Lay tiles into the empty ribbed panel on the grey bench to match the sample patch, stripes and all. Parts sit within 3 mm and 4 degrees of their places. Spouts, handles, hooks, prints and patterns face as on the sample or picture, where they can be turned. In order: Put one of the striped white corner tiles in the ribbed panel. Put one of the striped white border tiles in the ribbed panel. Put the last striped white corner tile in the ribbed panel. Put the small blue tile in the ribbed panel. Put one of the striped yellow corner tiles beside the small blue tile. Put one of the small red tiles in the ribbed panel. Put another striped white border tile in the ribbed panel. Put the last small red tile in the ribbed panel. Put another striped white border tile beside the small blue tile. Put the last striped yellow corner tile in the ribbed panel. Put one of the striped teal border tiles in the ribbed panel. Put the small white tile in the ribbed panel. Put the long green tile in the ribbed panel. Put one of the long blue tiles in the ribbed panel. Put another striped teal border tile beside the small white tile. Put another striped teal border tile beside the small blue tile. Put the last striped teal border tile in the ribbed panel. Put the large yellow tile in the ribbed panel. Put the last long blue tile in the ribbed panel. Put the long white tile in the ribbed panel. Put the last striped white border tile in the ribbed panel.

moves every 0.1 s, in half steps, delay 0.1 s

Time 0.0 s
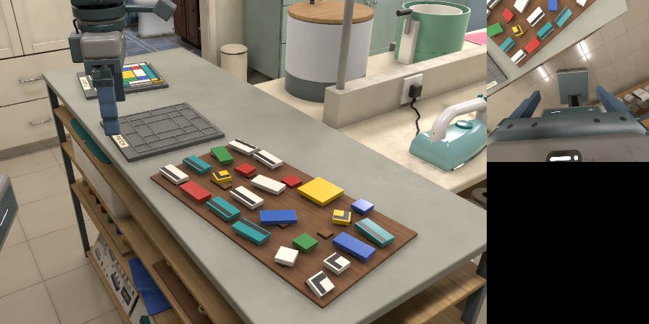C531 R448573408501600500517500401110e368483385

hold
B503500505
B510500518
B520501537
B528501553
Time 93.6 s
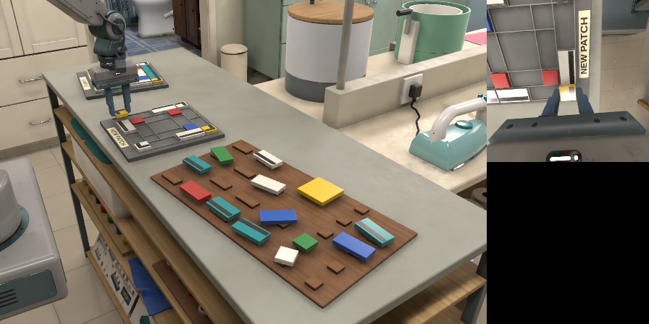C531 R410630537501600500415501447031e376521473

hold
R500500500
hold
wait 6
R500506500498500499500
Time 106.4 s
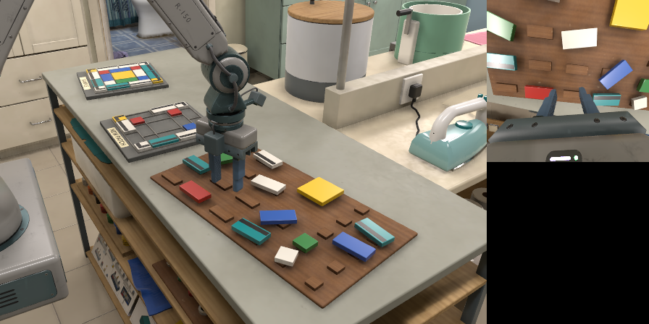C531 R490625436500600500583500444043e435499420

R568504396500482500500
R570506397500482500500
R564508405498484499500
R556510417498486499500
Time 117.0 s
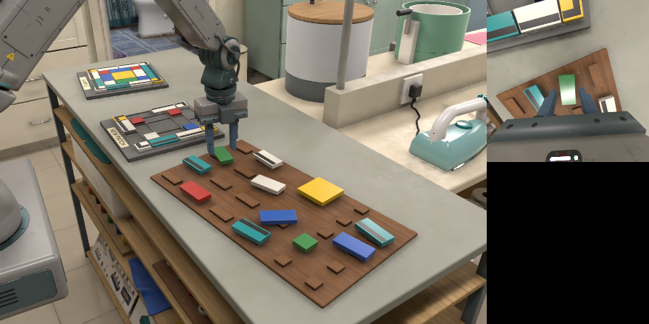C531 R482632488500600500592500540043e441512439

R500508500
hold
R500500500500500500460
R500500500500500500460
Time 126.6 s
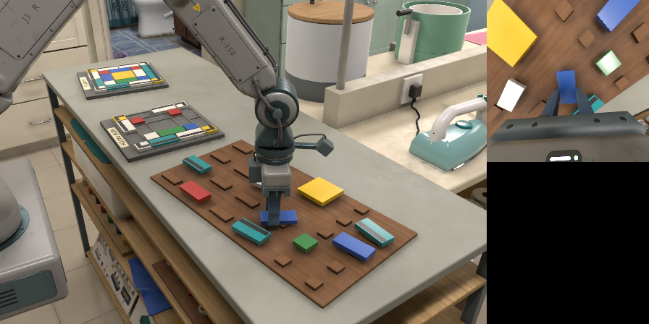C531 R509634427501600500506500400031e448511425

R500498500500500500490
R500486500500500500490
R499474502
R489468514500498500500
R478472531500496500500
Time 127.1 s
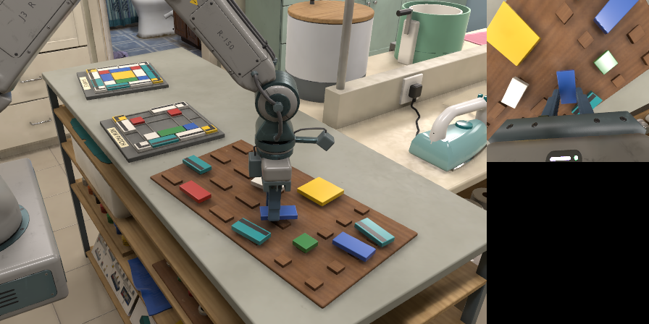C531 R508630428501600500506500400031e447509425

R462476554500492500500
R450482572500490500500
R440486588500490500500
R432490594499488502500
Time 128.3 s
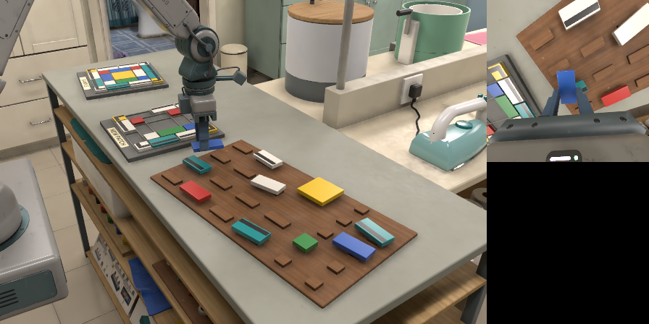C531 R468624487501600500531500405031e419504447

R431500599500488500500
R432500597502488501500
R434500598502488501500
R432504597500488500500
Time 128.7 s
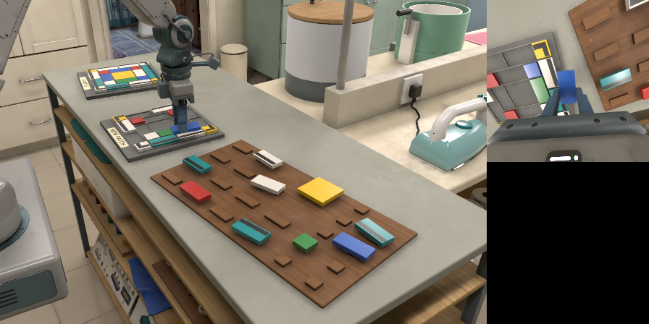C531 R455624506500600500539500408031e413506454

R431506599500488500500
R432510597501488498500
R440512588501490498500
R447514575502490501500
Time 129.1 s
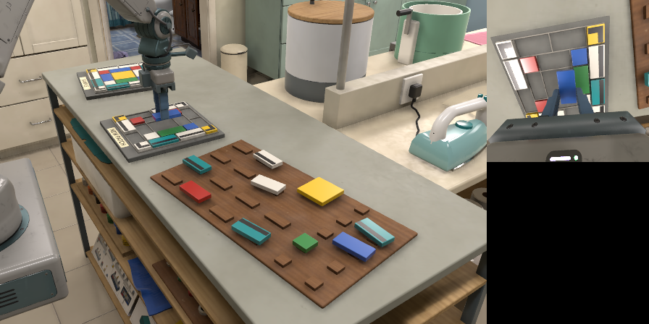C531 R440626527501600500547500412031e407513464

R459516557502492501500
R472516541500494500500
R482514526
R490512512
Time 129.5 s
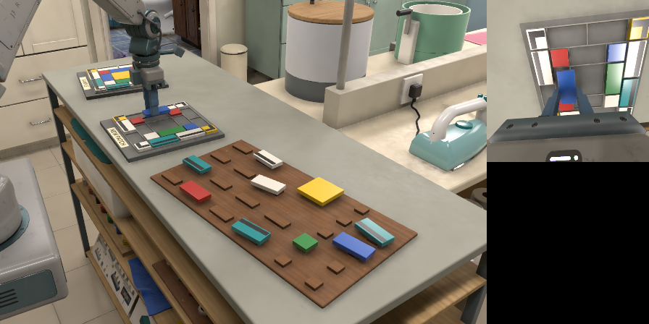C531 R432629539501600500552500414031e403520471

R497506503
hold
hold
R500500500
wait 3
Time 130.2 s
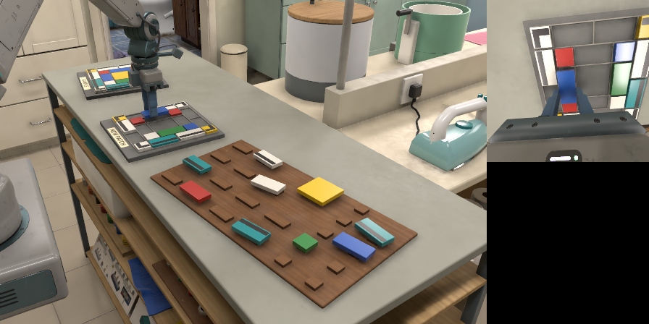C531 R431631540501600500552500414031e403522473

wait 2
R503504500
R502510501502500501500
R502512501
R501510498
R500508497
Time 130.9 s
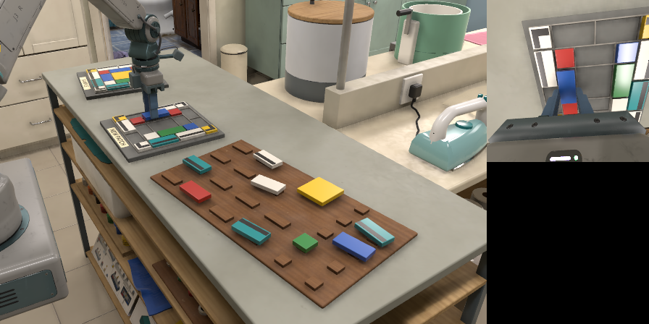C531 R431633540500600501552501414031e403523473

R500508500
hold
hold
hold
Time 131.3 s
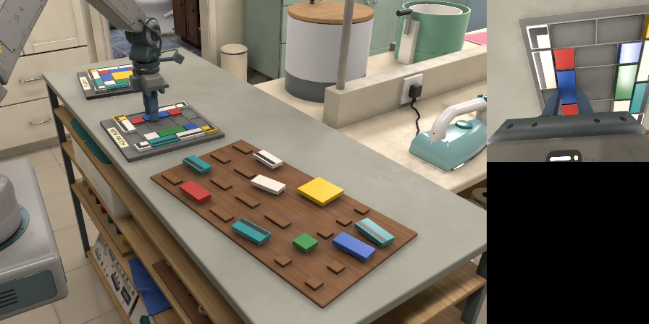C531 R431634540500600501552501414031e403524474

hold
hold
R498500499500500500511
hold
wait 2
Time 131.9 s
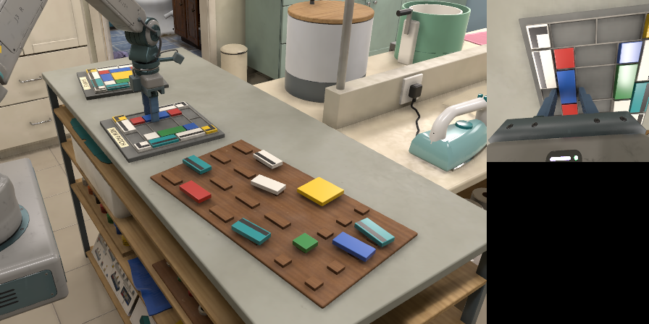C531 R431634540500600501552501414042e403524474

R501492498
R501480498
R506472492500504500500
R512470482500512500500
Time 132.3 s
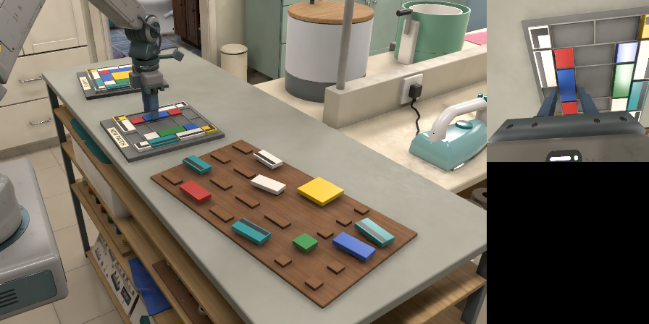C531 R431632540500600501551501414042e403523473

R522474464500524500500
R532478444500536500500
R542484429500546500500
R547488420500554500500
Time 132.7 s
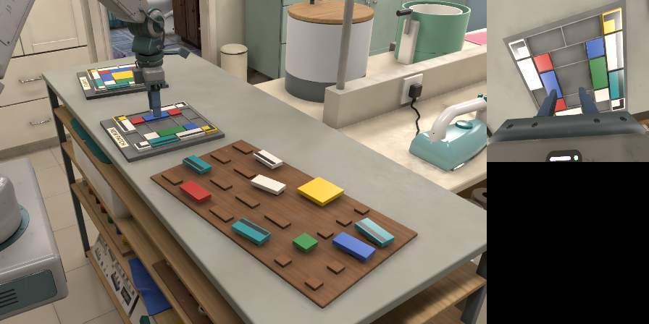C531 R437626530500600501532501405042e403516468

R549492414500558500500
R550494412498558499500
R550498412497556500500
R549502414499556502500e506482479
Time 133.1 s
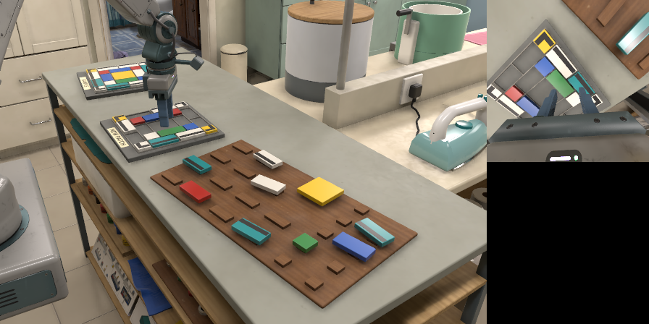C531 R449625509501600500484501401042e405508459

R550504415500558500500e508486481
R552506413498558499500
R548506418498554499500
R542508429500546500500
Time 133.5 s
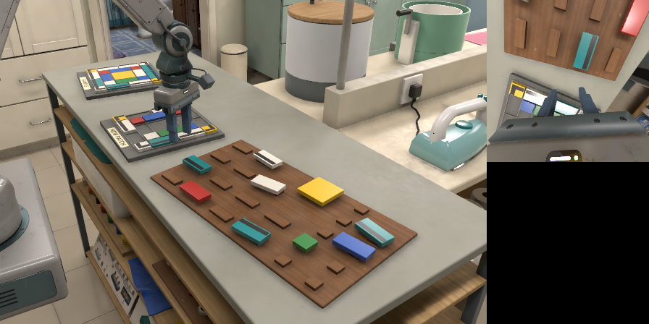C531 R460626491501600500445501417042e408505455

R534508442500538500500
R526508454498528499500
R517504470498520499500
R509502482499512502500
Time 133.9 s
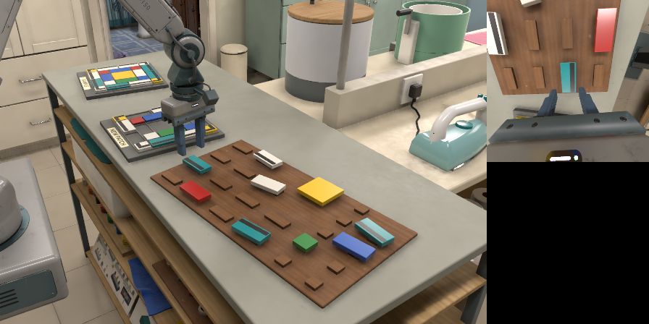C531 R465628481501600500428501431042e411505453

R506500492
hold
hold
hold
R500512500
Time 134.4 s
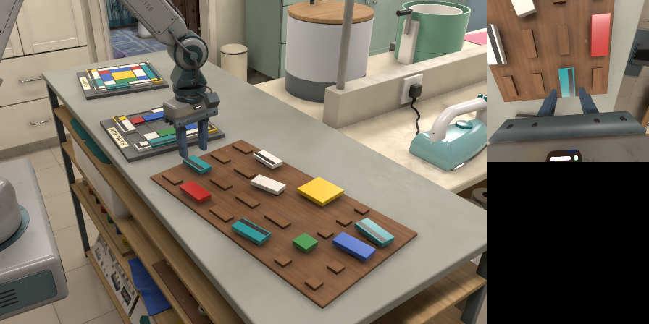C531 R466628479500600499426500433042e412505453

R500524500
R500528500
R502522501
R500514500
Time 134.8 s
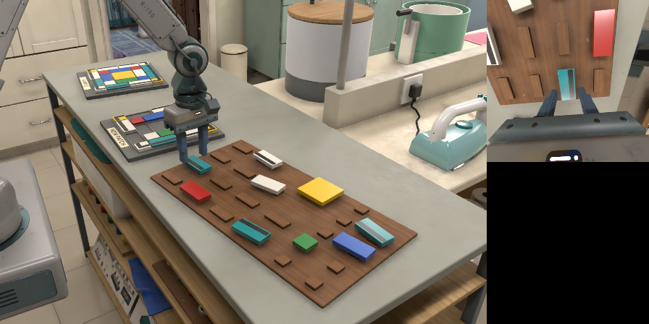C531 R466632479500600499426500433042e414508455

R500508500
hold
hold
R500500500501500498460
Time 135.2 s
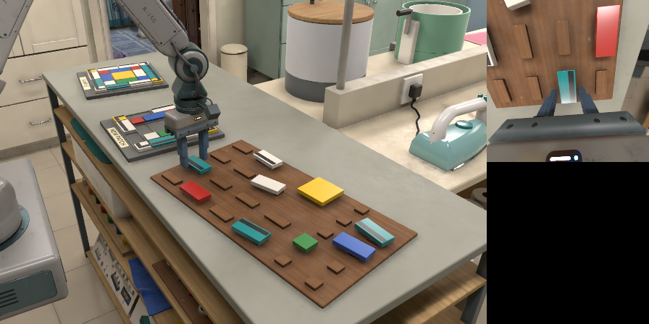C531 R466634479500600499426500433042e414508455

R500500500501500498460
R500500500500500500469
hold
R500496500
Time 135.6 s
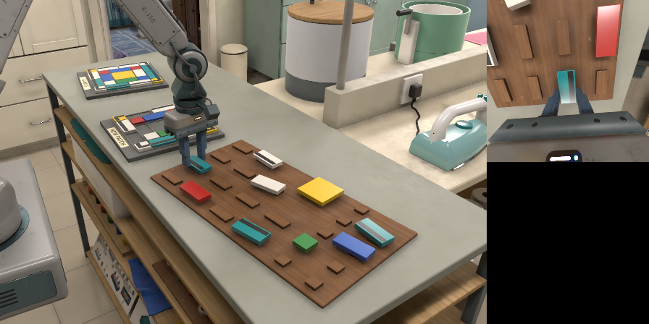C531 R466634479501600500426500433031e414508455

R500486500
R499474502
R488470508500502500500
R476472517
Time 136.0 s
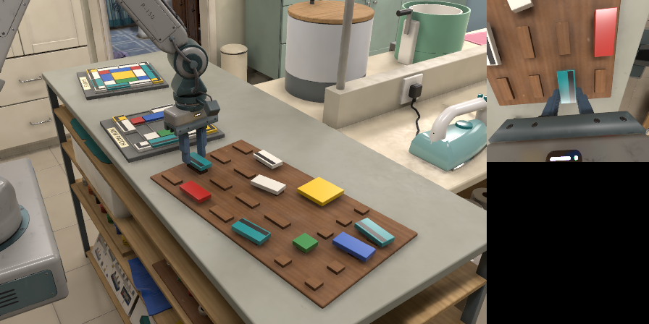C531 R466631480501600500426500433031e413507454

R461476530500504500500
R449482541500508500500
R437486550500508500500
R431490555500508500500
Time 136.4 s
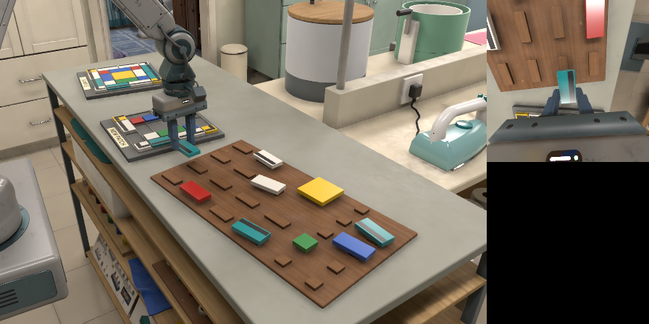C531 R458626486501600500423500436031e406504454

R429496556500510500500
R429500556500510500500
R428504558500508500500
R429508556500508500500
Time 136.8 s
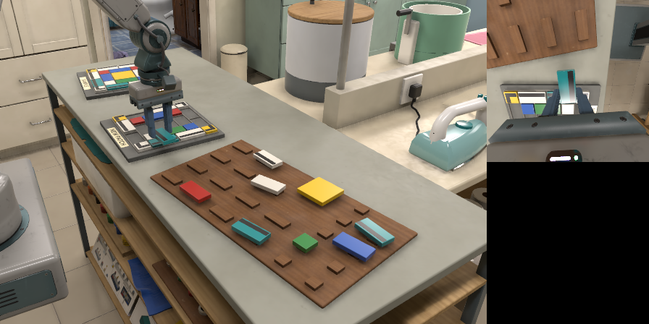C531 R443625498501600500419501441031e395504457

R436514551500508500500
R445516543502508501500
R458516533502506501500
R471516523500504500500
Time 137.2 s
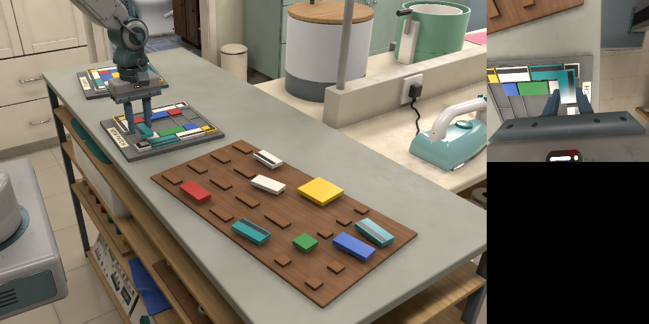C531 R428628510501600500415500447031e386509462

R483514515
R491512508
hold
hold
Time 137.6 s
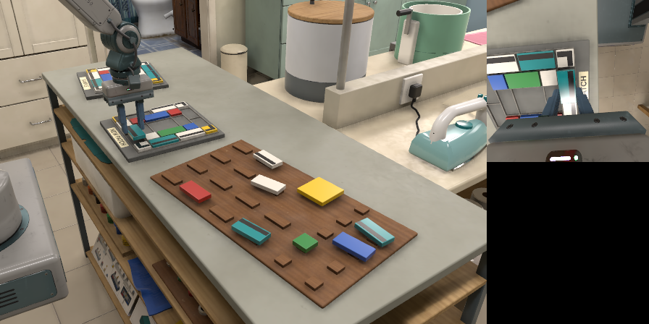C531 R425631513501600500415500448031e384510464

hold
hold
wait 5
R500506500
R500510500
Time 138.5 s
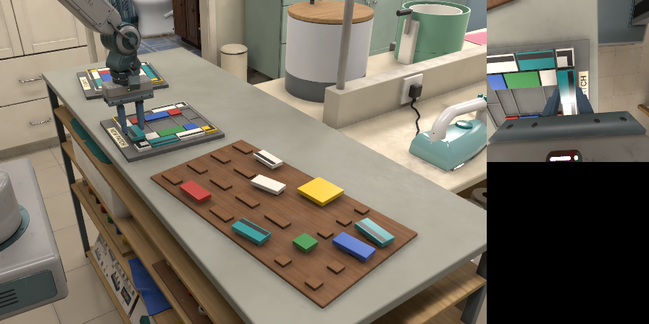C531 R425631513501600500415500448031e385510464

R500512500502500501500
R500512497
R500510497
R500506500
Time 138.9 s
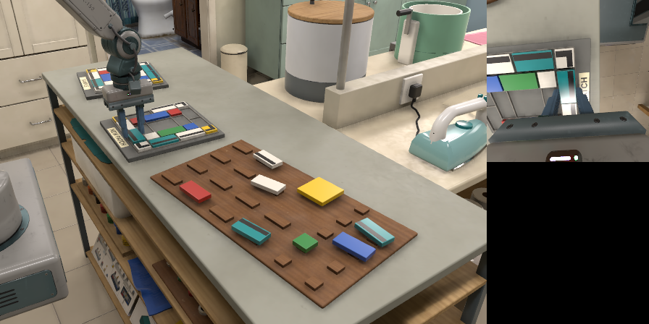C531 R425634513500600500415500448031e385511465

hold
hold
R500500500
hold
R500500500500500500512
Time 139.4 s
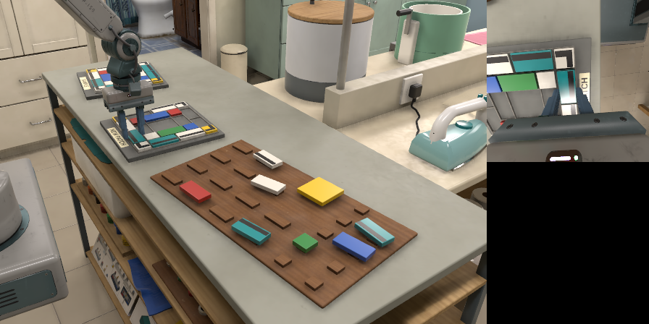C531 R424634513500600500415500448031e386512466

hold
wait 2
R501498498
R501488498
R503476497
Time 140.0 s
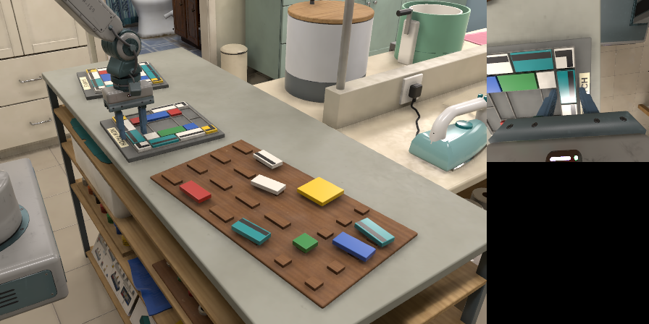C531 R425634513500600500415500448043e385511465

R510470488
R521470471500498500500
R539476449500494500500
R552480432500494500500e525474469
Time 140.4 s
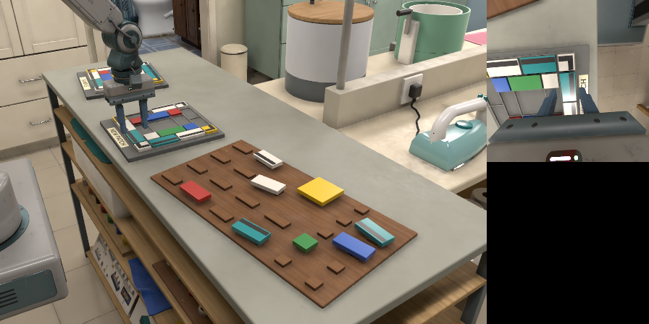C531 R428628509500600501415501447043e388506460

R562486419500494500500
R567490413500492500500
R571494408498490499500
R571496408498492499500
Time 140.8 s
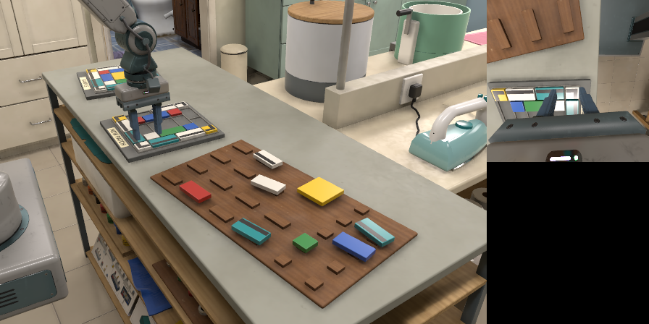C531 R442625491500600501419501442043e396501452

R570498410500492500500
R570498410500492500500
R571500408500492500500
R570500410499492502500
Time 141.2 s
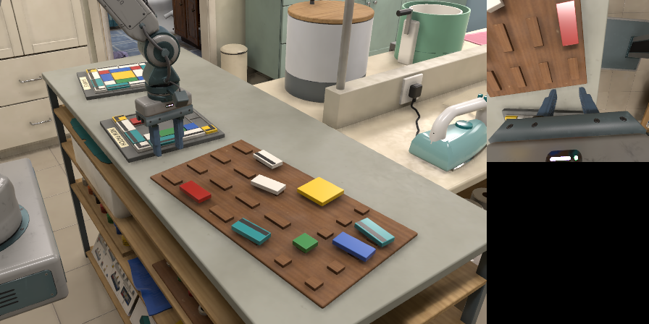C531 R457625471501600501422501437043e407498444

R570500410497490500500
R571500411498490499500
R570502410500492500500
R571504408500492500500
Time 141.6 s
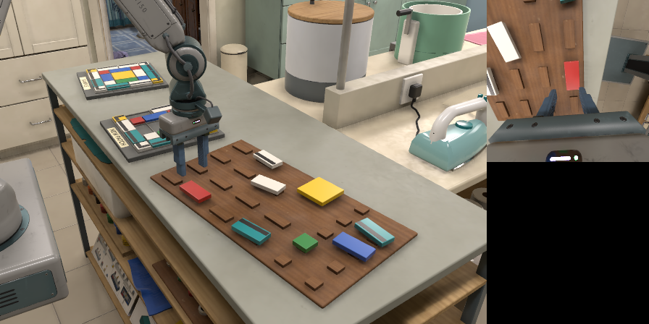C531 R470625453500600500427500432043e416498439

R571506408500492500500
R569508411498492499500
R562508419498492499500
R555508431500494500500
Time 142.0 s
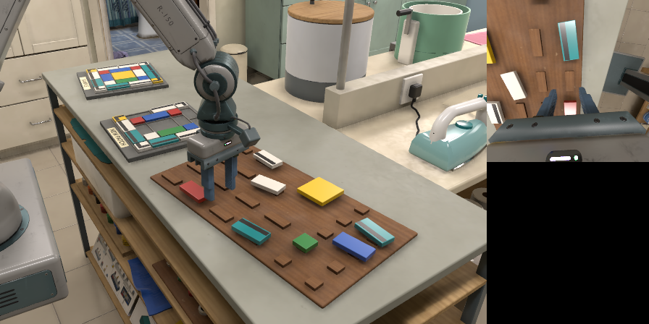C531 R485626433500600500431500428043e428500432

R543508447500496500500
R530506463500496500500
R518502478
R508502486
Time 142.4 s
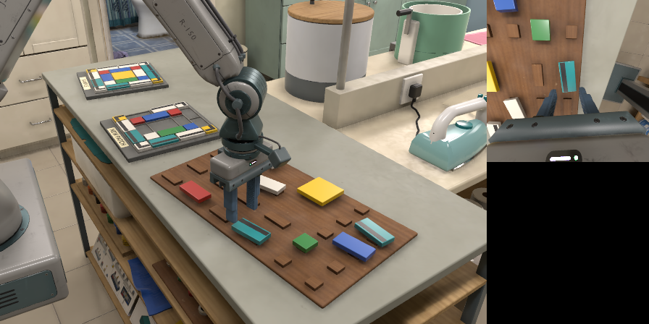C531 R495628421500600500434500425043e437503427

hold
R503500500
hold
hold
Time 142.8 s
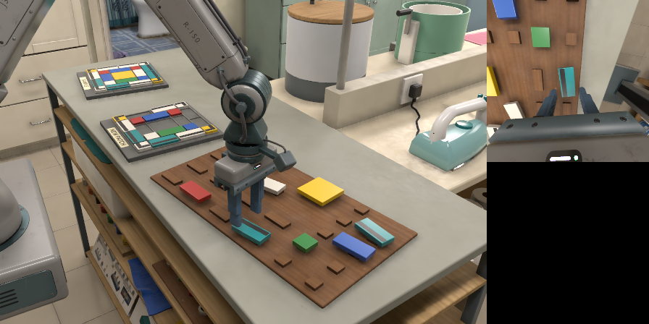C531 R496628420500600500434500425043e438504427

hold
R500512500
R500524500501498498500
R500526500
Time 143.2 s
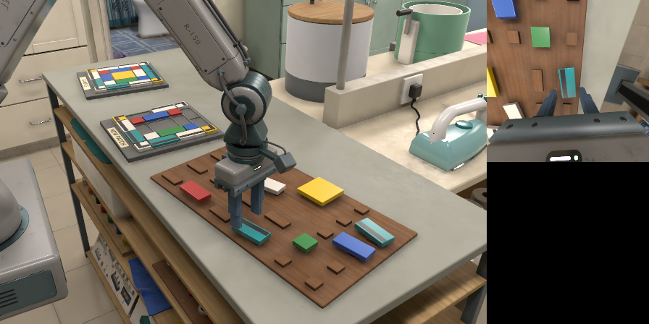C531 R496630420500600500434500425043e438504427

R500520500
R497512500
R500508500
hold
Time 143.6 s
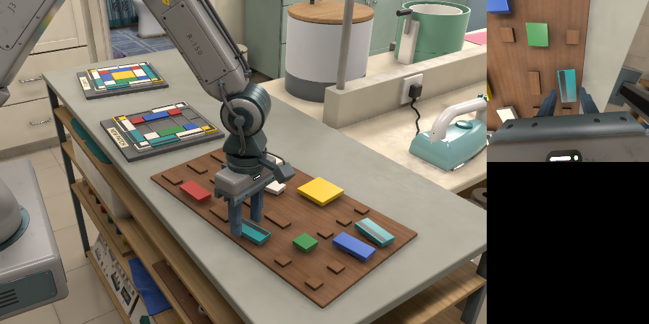C531 R496633420501600501435501424043e441506427

R500502500500500500460
R500500500500500500460
R500500500500500500468
hold
R500498500
R500486500
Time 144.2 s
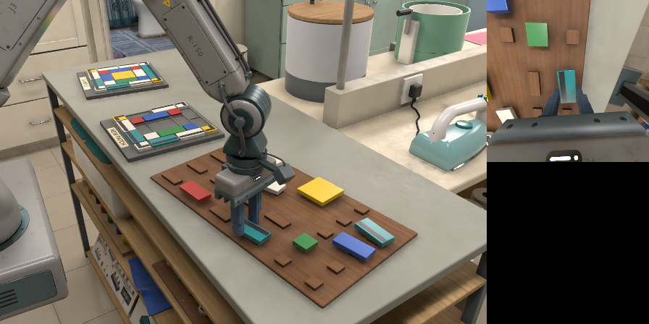C531 R496634420501600501435501424031e441506427

R499474502
R495468516
R488472537500502500500
R483476563498506499500
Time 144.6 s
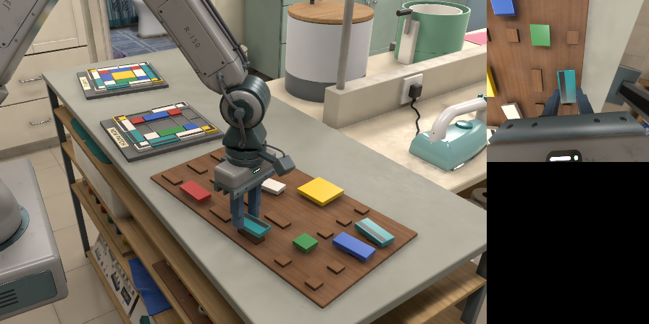C531 R496629421501600501435501424031e438504427

R475482582499508502500
R471486600499508502500e459500551
R468490610500508500500e459504554
R467494615500508500500e460506553
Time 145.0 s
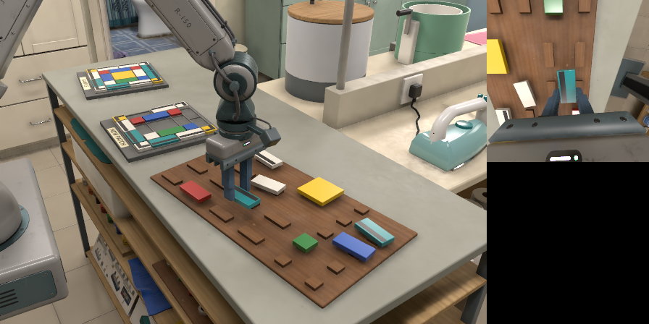C531 R490625441500600500430500428031e428503438

R467498612500508500500
R468500613500508500500
R468500613501510498500
R468498613501510498500
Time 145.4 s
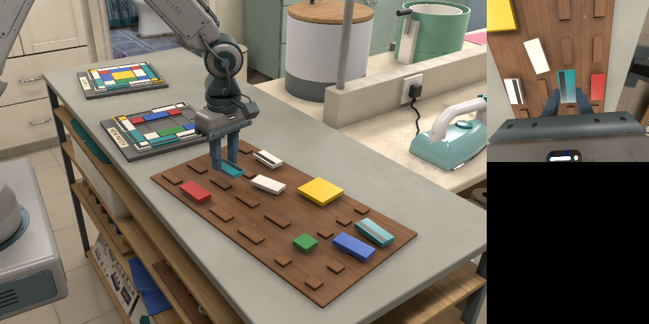C531 R484624463500600499427500432031e422505447

R467500612502508501500
R467500615502508501500
R467500615500508500500
R465502613500508500500
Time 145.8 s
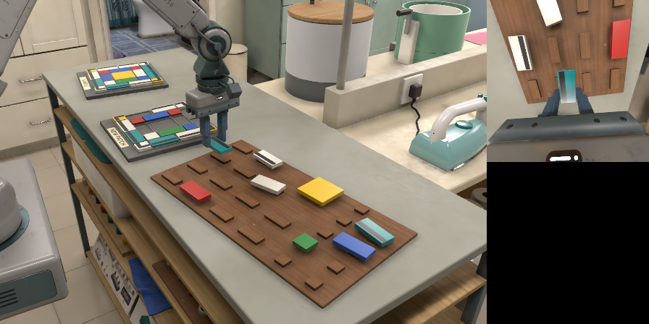C531 R477624488500600500422500438031e415510457

R467504612501508498500
R469506611501510498500
R469508611502510501500
R471514603502508501500
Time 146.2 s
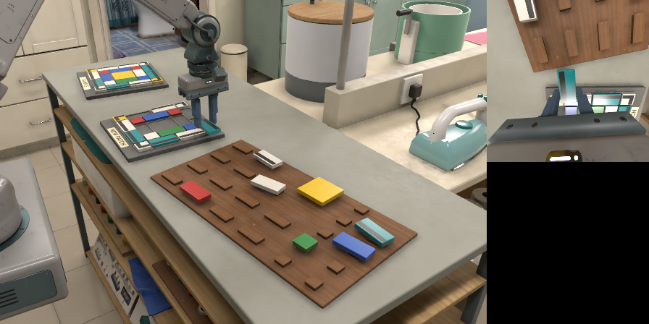C531 R470625513501600500418501443031e410519468

R474516587500506500500
R480516566501504498500
R487516548503504500500
R492514529
